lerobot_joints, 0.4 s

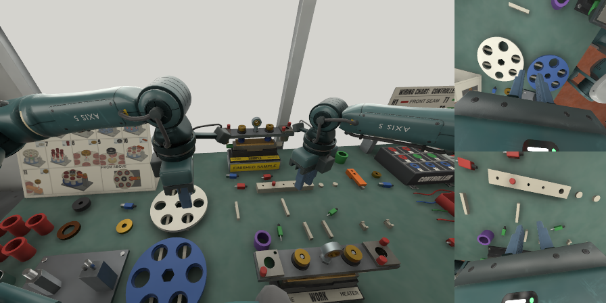R joints 102 27 -107 87 -79 79 17, 506 -116 107, 0 0 -100, 65 -76 0, 28. L joints 96 48 -82 128 -79 97 12, 339 157 175, 0 0 -100, -93 -37 0, 23. Torso joints 399. Base. Camera 114 19 481, 78 17 -60, 22 -98 0
{"right_j1.pos": 101.9, "right_j2.pos": 27.1, "right_j3.pos": -107.1, "right_j4.pos": 87.0, "right_j5.pos": -78.6, "right_j6.pos": 79.3, "right_j7.pos": 16.8, "right_grip.pos": 25, "left_j1.pos": 95.8, "left_j2.pos": 48.3, "left_j3.pos": -81.5, "left_j4.pos": 127.8, "left_j5.pos": -79.1, "left_j6.pos": 97.4, "left_j7.pos": 12.2, "left_grip.pos": 21, "t1.pos": 399.2, "forward.pos": 0.0, "left.pos": 0.0, "turn_left.pos": 0.0}

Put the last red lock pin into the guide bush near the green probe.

{"right_j1.pos": 96.2, "right_j2.pos": 10.5, "right_j3.pos": -105.9, "right_j4.pos": 62.9, "right_j5.pos": -78.2, "right_j6.pos": 79.4, "right_j7.pos": 10.9, "right_grip.pos": 25, "left_j1.pos": 94.7, "left_j2.pos": 55.9, "left_j3.pos": -84.6, "left_j4.pos": 125.5, "left_j5.pos": -82.5, "left_j6.pos": 96.1, "left_j7.pos": 11.7, "left_grip.pos": 21, "t1.pos": 399.1, "forward.pos": 0.0, "left.pos": -0.2, "turn_left.pos": 0.0}
